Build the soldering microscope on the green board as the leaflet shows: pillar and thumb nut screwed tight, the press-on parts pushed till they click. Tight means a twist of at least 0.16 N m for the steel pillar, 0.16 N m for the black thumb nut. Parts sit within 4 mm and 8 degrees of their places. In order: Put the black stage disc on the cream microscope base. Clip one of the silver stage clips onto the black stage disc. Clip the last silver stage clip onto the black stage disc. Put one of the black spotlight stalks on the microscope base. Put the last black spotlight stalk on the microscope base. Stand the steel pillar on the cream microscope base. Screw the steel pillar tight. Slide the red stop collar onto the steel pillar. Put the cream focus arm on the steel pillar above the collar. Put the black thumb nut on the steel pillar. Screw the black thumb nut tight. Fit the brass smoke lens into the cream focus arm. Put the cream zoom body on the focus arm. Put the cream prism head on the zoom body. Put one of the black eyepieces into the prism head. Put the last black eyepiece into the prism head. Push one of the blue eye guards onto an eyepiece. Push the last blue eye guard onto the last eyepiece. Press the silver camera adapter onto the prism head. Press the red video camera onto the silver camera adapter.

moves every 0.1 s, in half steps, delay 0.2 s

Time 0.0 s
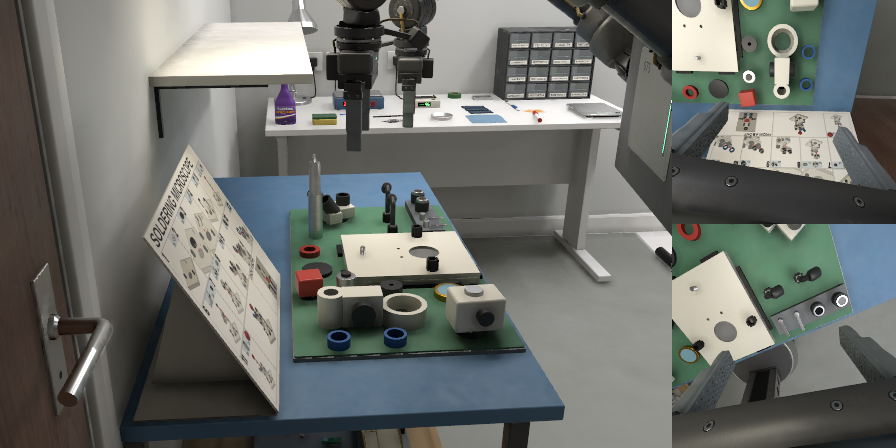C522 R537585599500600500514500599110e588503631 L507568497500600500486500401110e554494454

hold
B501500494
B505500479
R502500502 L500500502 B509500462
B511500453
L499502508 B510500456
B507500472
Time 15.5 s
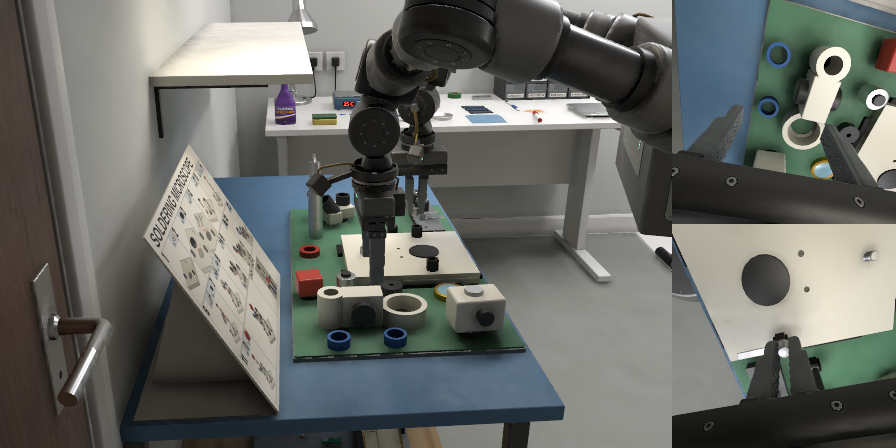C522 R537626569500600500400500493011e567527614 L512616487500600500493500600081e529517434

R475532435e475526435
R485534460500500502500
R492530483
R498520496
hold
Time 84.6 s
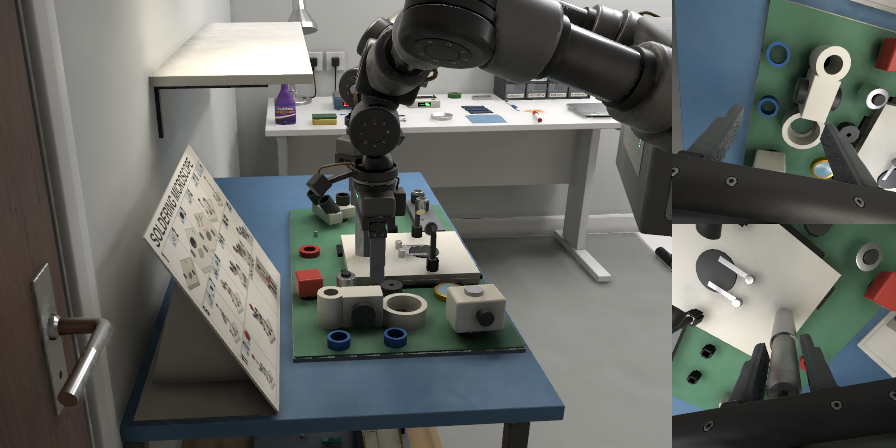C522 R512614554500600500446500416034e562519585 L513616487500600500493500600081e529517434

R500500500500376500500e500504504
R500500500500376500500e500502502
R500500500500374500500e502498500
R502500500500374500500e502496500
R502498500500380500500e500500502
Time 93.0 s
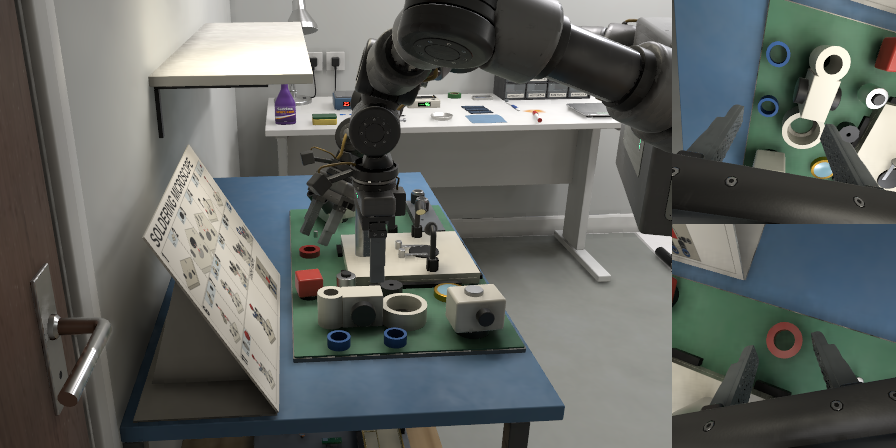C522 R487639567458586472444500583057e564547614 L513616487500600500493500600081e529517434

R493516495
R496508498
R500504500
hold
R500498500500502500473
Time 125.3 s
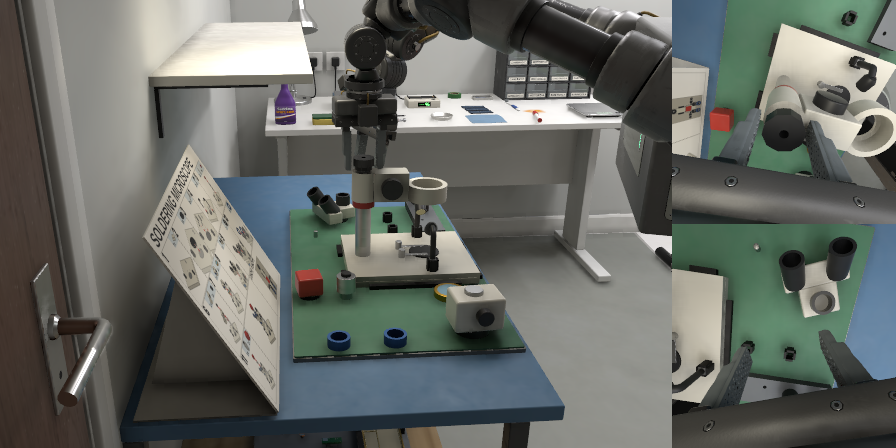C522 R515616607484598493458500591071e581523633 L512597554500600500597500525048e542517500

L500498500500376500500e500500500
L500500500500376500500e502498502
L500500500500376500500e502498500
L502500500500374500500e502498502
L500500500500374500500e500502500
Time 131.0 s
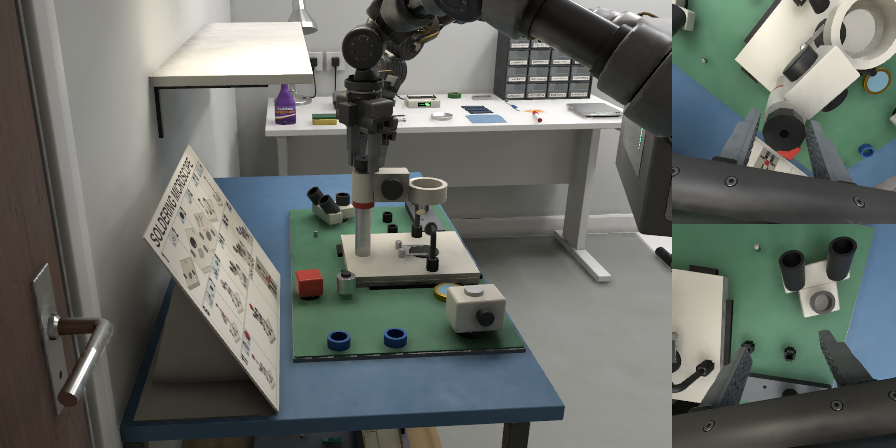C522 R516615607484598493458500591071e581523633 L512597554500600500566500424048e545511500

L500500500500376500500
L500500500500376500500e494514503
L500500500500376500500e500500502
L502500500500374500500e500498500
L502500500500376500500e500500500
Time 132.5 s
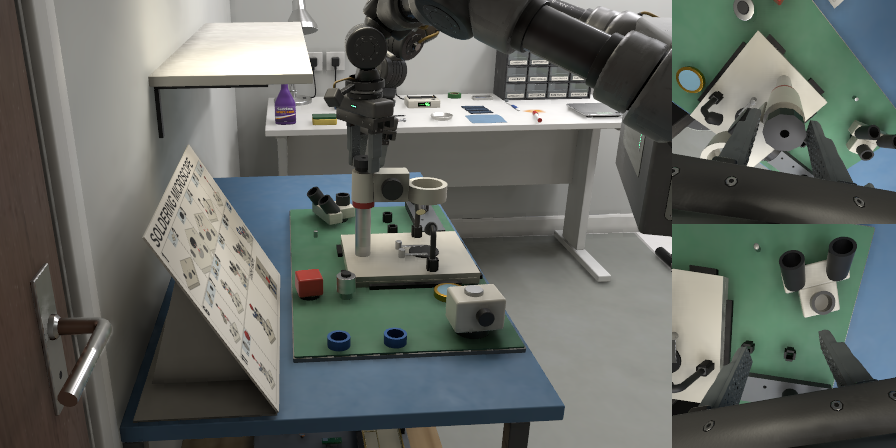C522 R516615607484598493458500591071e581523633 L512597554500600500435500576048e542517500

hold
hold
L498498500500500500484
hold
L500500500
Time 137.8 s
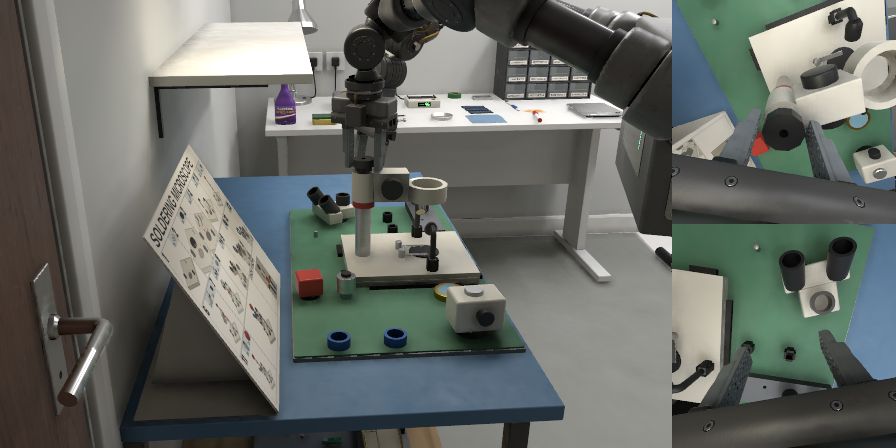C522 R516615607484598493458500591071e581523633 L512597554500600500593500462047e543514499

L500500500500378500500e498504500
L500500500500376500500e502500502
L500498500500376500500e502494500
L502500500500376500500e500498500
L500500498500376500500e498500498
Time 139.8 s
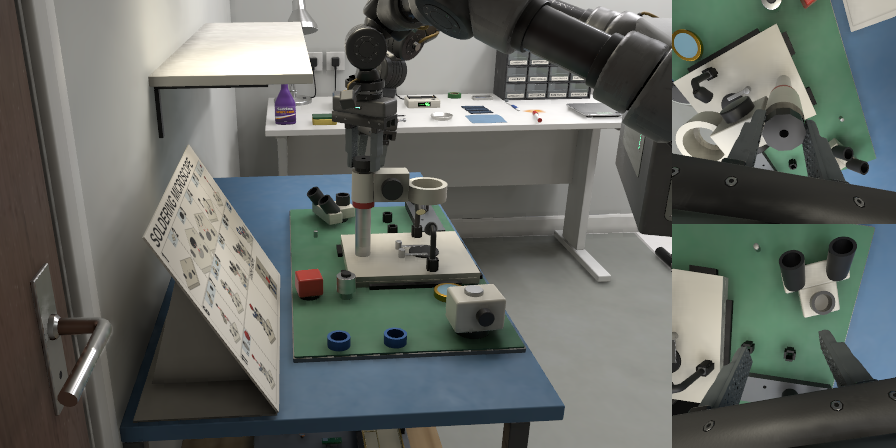C522 R516615607484598493458500591071e581523633 L512597554500600500418500558038e542517500

L500500500500544500500
L500500500500588500500
L500500500500616500500
L500500500500618500500
L500500500500618500500
L500500500500618500500e508486501
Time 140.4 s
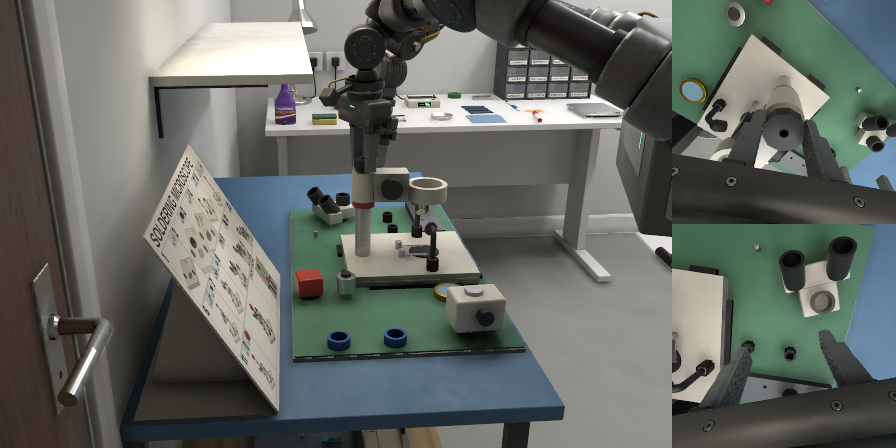C522 R516615607484598493458500591071e581523633 L512597554500600500462500592038e544514500

L500500500500616500500e502496500
L500500500500616500500e500500500
L500500500500618500500e500502500
L500500500500618500500e500500500
L500500500500618500500e500500500
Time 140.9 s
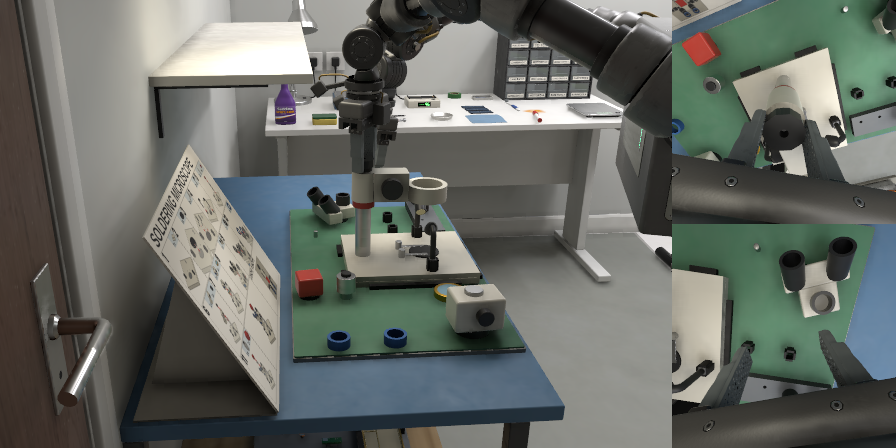C522 R516615607484598493458500591071e581523633 L512597554500600500556500583038e545511500

L500500500500618500500e500502500
L500500500500618500500e500502500
L500500500500618500500e500500500
L500500500500618500500e500500500
L500500500500618500500e500500500
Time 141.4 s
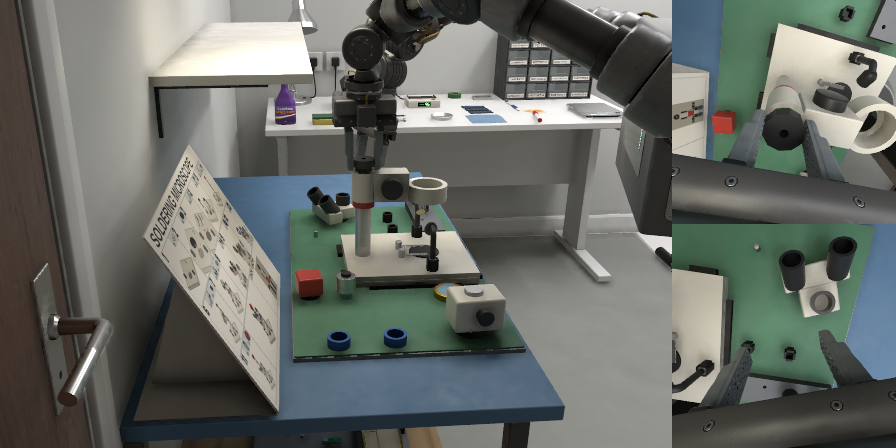C522 R516615607484598493458500591071e581523633 L512597554500600500600500499038e545511500

L500500500500618500500e498502498
L500500500500618500500
L500500500500618500500
L502500500500618500500
L502500500502616500500
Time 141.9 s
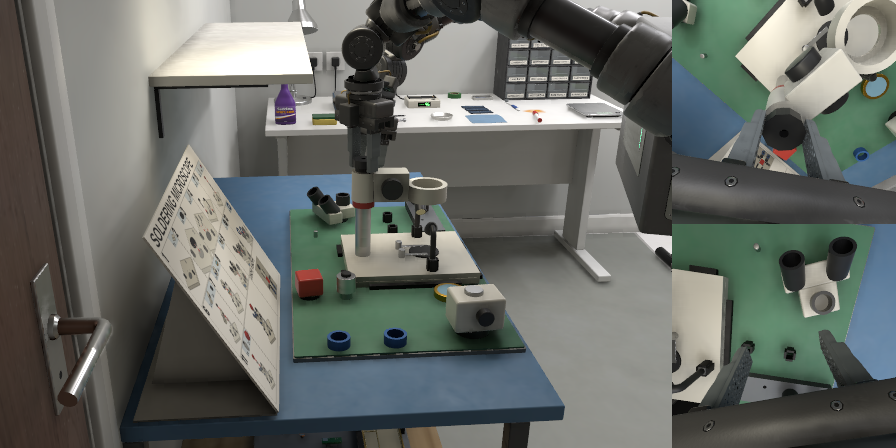C522 R516615607484598493458500591071e581523633 L512597554500600500554500416038e545511500

L500500500502610500500
L502500500500574500500
L502500498500532500500
hold
hold
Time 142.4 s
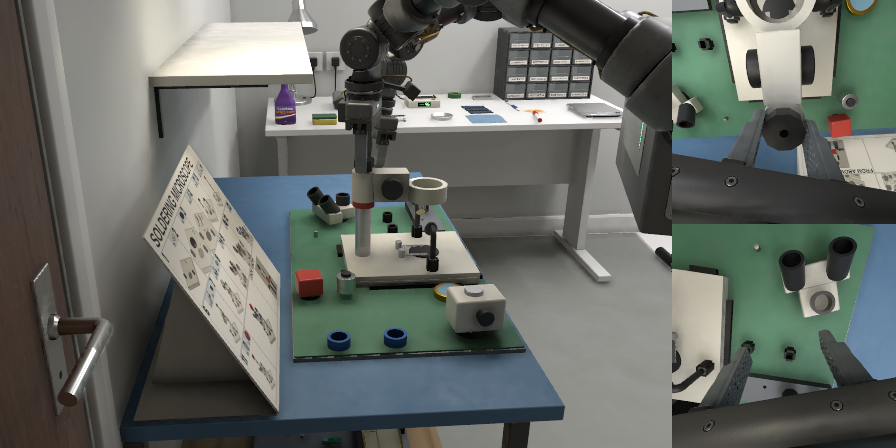C522 R516615607484598493458500591071e580523633 L512597554500600500476500403038e550506502

hold
L502500498500500500510
hold
hold
hold
L498498502500474500500
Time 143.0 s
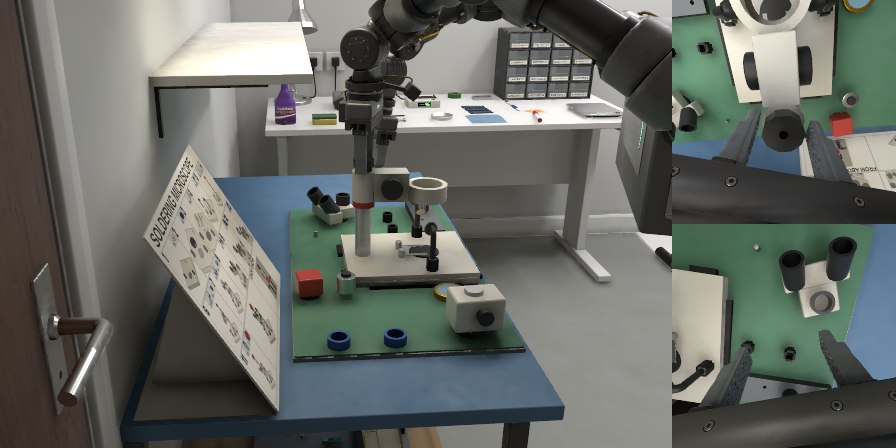C522 R516615607484598493458500591071e581523633 L512597554500600500474500403048e550506502

L498498502500430500500
L500498500500392500500
L500500500502378500500
L500500500502374500500e475532491
L500500500500374500500
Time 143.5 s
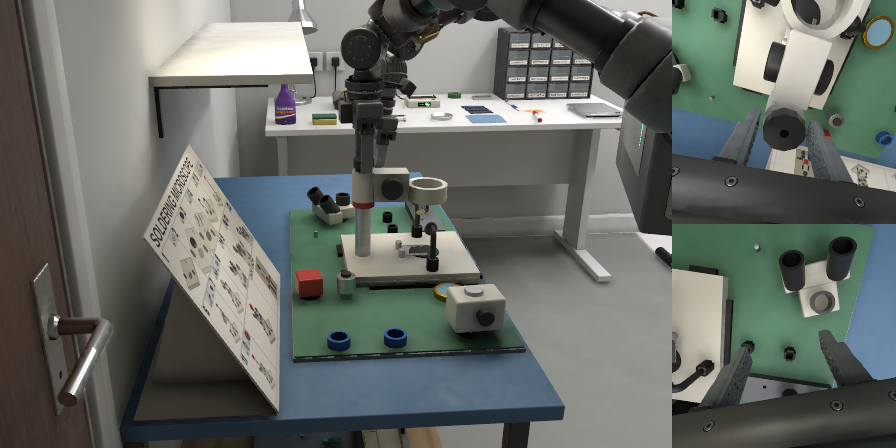C522 R516615607484598493458500591071e581523633 L512597554500600500523500403048e548507501

L500500500500374500500
L500498500500378500500
L500500498500378500500
L502500498500376500500e490520503
L500500500500376500500e497508506
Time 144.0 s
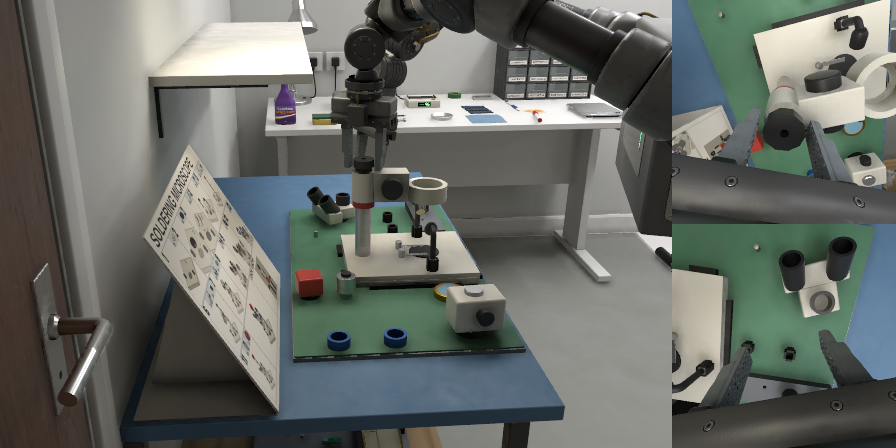C522 R516615607484598493458500591071e581523633 L512597555500600501596500472048e543514499

L500500500500374500500e502498502
L500500500500374500500e502500502
L502500500500376500500e500500500
L500500500500376498500e500502502
L500500500500376500500e500500500
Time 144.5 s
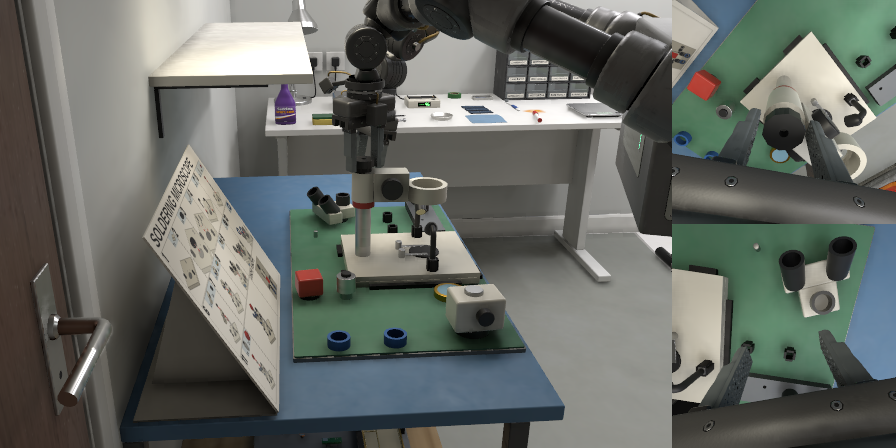C522 R516615607484598493458500591071e581523633 L512597554500600500572500569048e542517500

L500500498500376500500e500500500
L502500500500376500500e500500500
L500498500500374500500e502498500
L500498500500374500500e500500500
L500500500500388500500e500500500
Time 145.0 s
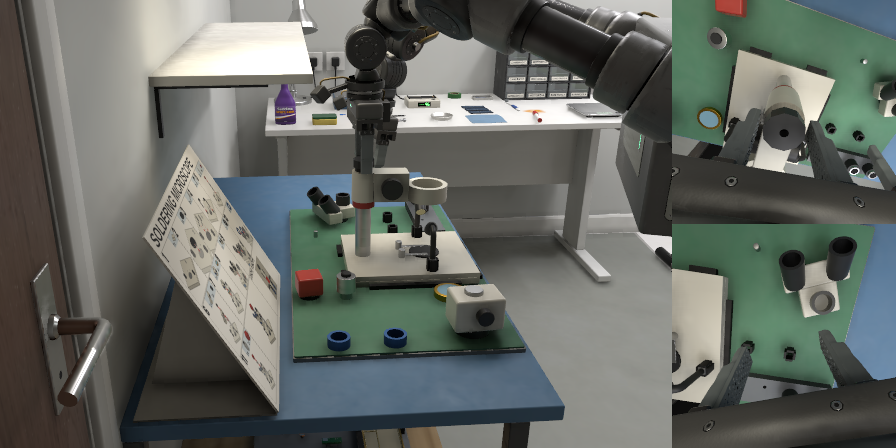C522 R516615607484598493458500591071e581523633 L512597554500600500477500597048e542517500

L500500500500410500500
L500500498500442500500e502496500
L500500500500472500500
hold
L502500500
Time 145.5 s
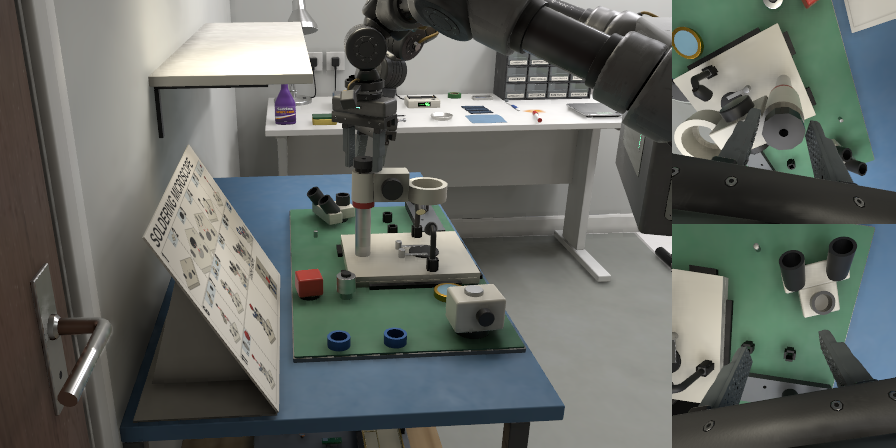C522 R516616607484598493458500591071e581523633 L512597554500600500416500554048e542517500

L500500498500500500483
hold
hold
hold
hold
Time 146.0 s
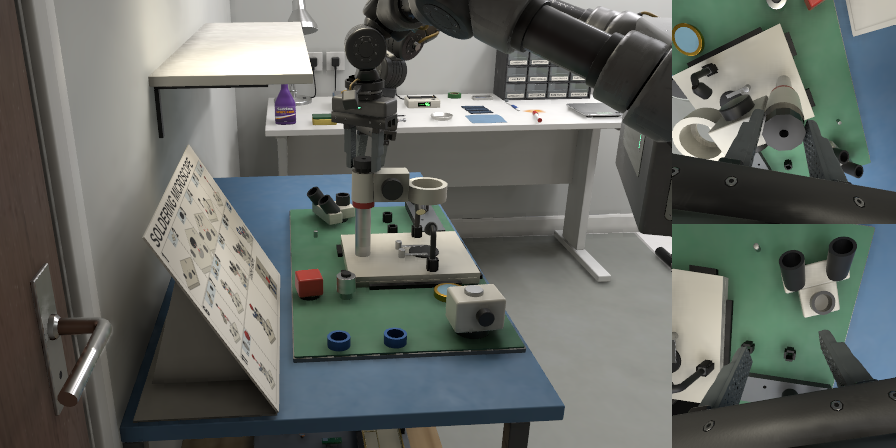C522 R516615607484598493458500591071e581523633 L512597554500600500415500553039e542517500

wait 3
L502500500500546500500
L502500500500592500500
L502500500500622500500
L502500500500624500500
L502500500500624500500
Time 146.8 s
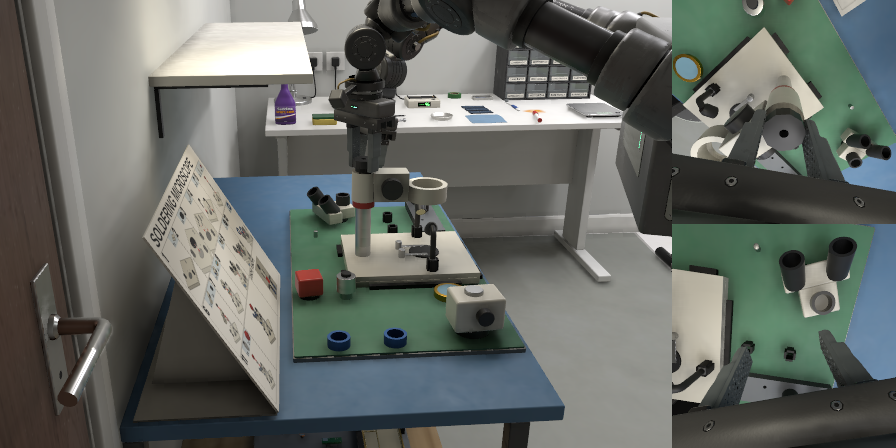C522 R516615607484598493458500591071e581523633 L512597554500600500441500581038e543515500

L502500500500624500500e506490501
L502500500500624500500e502498500
L502500500500622500500e498504500
L502500500500622500500e498502500
L502500500500624500500e500500500
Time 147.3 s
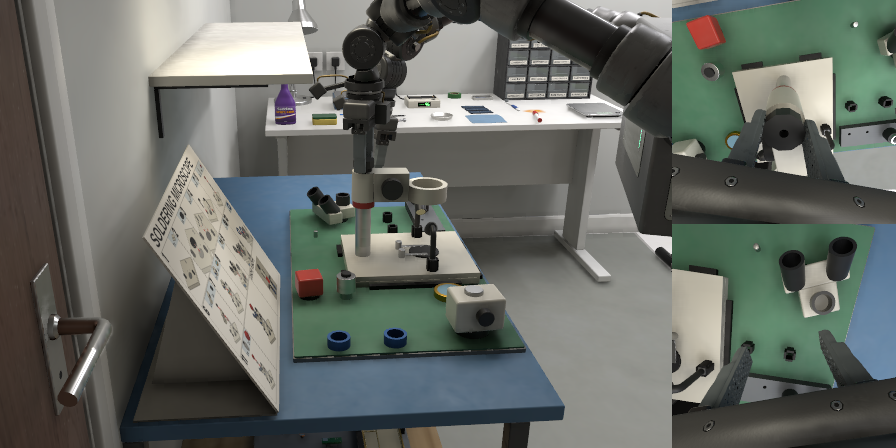C522 R515616607484598493458500591071e581523633 L512597554500600500540500592038e545511500

L500500500500624500500e500500500
L500500500500624500500e500502500
L500500500500624500500e500500500
L500500498500624500500e500498498
L500500498500624500500e500498498
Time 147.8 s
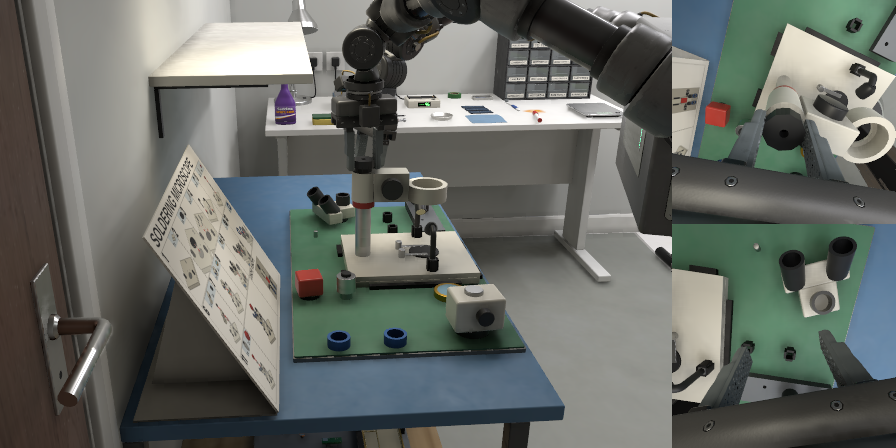C522 R516615607484598493458500591071e581523633 L512597554500600500599500513038e545511500

L500500500500624500500e498502498
L500500500500624500500e500500500
L500500500500624500500
L500500500500624500500
L500500500500618500500
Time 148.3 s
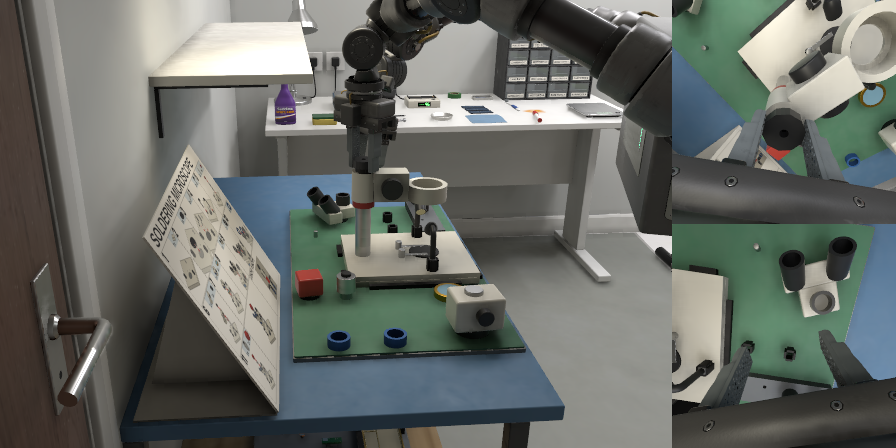C522 R516615607484598493458500591071e581523633 L512597554500600500562500421038e545511500

L502500500500580500500
L500500500500538500504
hold
hold
hold
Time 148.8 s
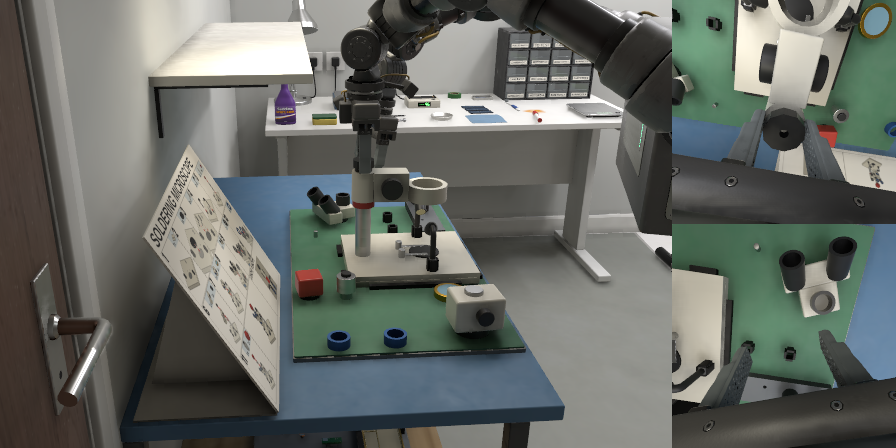C522 R516615607484598493458500591071e580523633 L512597554500600500502500400039e548507501

hold
hold
L500500500500502500510
hold
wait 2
L500482498
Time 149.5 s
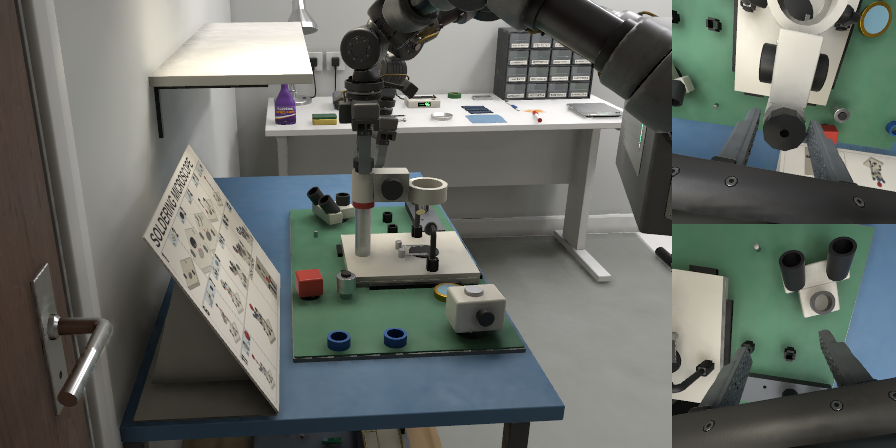C522 R516615607484598493458500591071e581523633 L512597554500600500501500400049e548508501

L500450498
L511422491500492500500
L529414475500478500500
L552434452500466500500
L568468434500462500500
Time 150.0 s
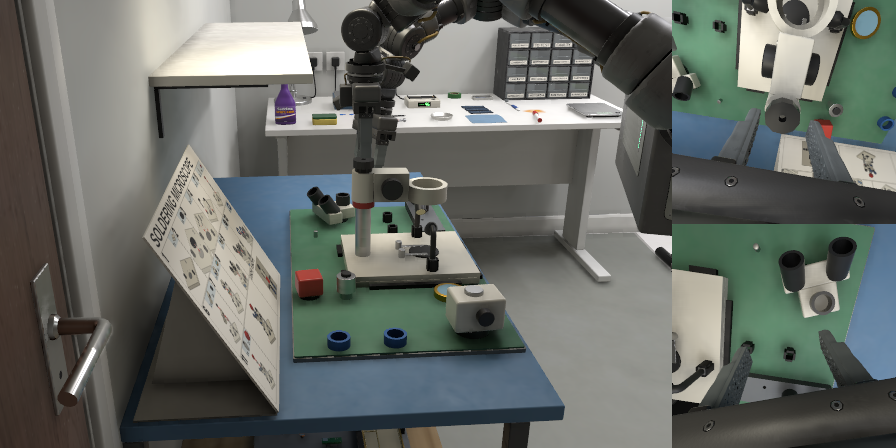C522 R515616607484598493458500591071e581523633 L513587554500600500504500400049e551503500

L575508424500462500500e471472406
L573538426500460498500e460498413
L566562433500460498522
L561576441500460498500
L556584448500462500500
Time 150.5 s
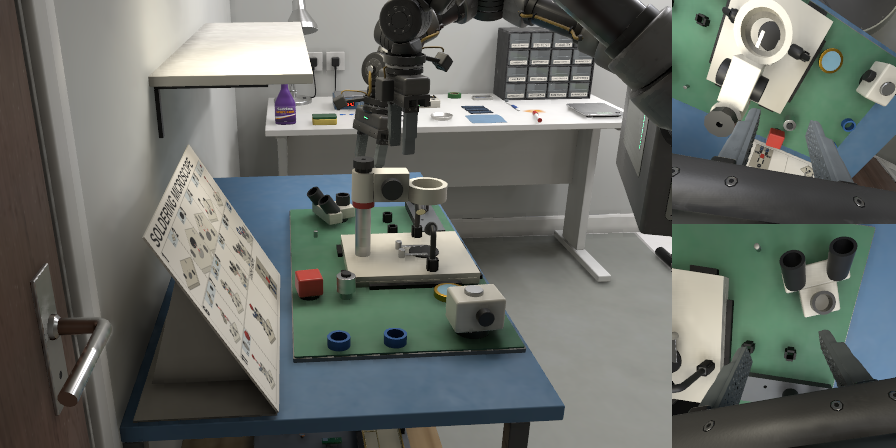C522 R516615607484598493458500591071e581523633 L529585538500600500535500406049e548493481

L552590454498462500500
L547598459498462498500
L542600465500462498500
L538602470500460500500e465566510
L533602474500460500500e470568519
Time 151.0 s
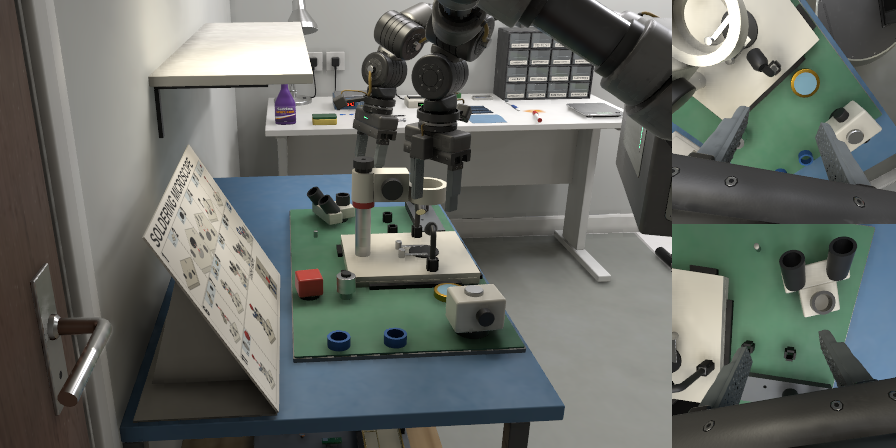C522 R516615607484598493458500591071e581523633 L542607526500600500563500423071e538503473

L528596481500462500500
L522588486500462500500
L511570493500466500500
L504554496500474500500
L502534498500484500500
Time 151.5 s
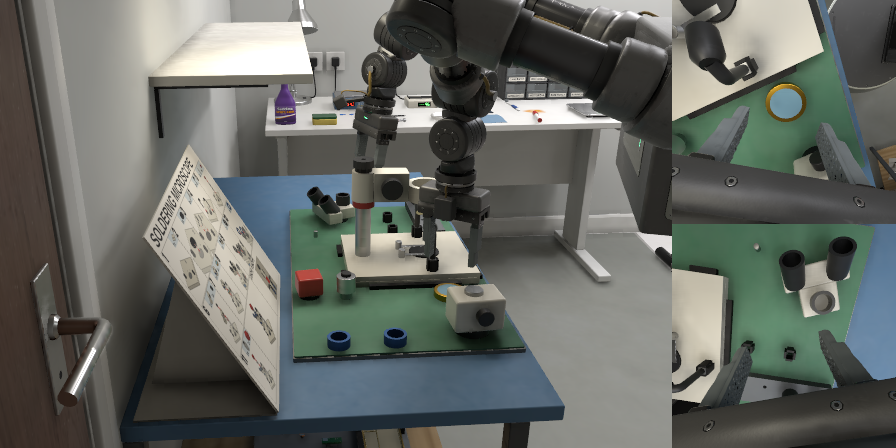C522 R516615607484598493458500591071e581523633 L549630521500600500585500447071e530520477

L500516498
L500504500
hold
hold
L500516500
L502530498
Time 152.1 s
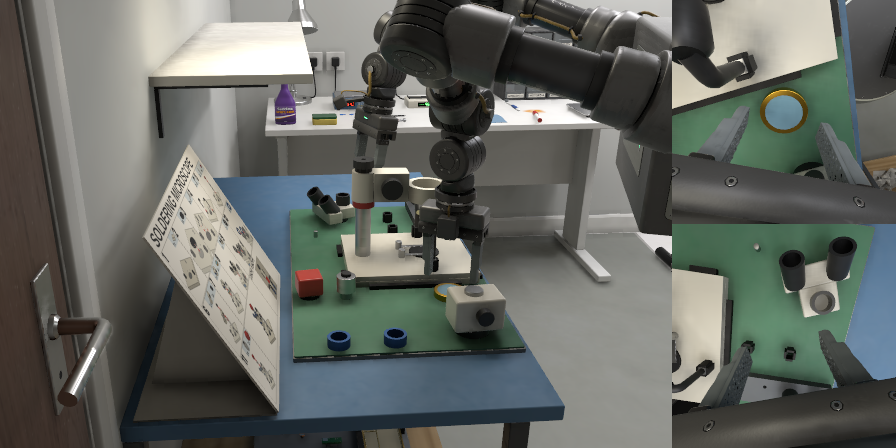C522 R516615607484598493458500591071e581523633 L549637521500600500590500456071e528527478

L502536498
L500530500
L500518500
L500510500
hold
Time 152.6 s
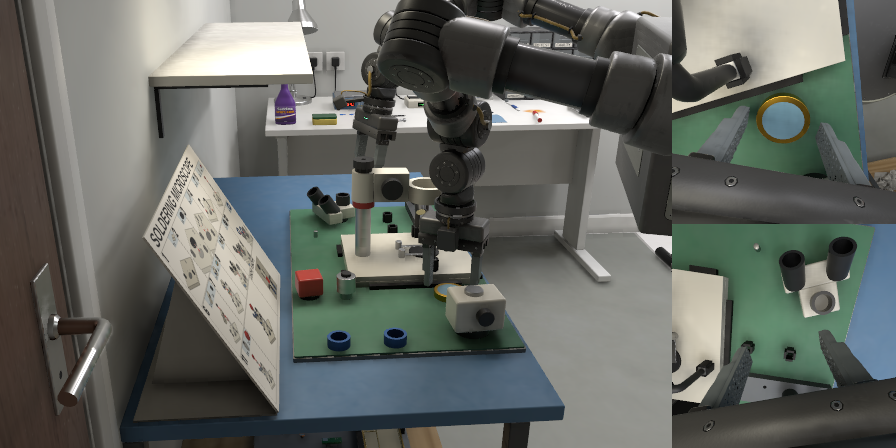C522 R516615607484598493458500591071e581523633 L549642521500600500590499456071e527533480

L500500500
hold
L500498500500500500473
hold
hold
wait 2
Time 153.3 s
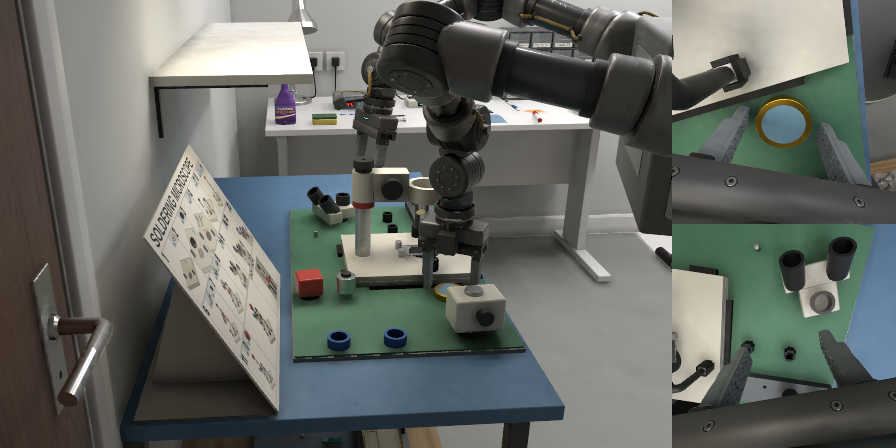C522 R516615607484598493458500591071e581523633 L549644521500600500590500456070e527534480

hold
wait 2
L500488500
L502472500
L502440502500508502500e513442493
L504414504500518502500e521422492
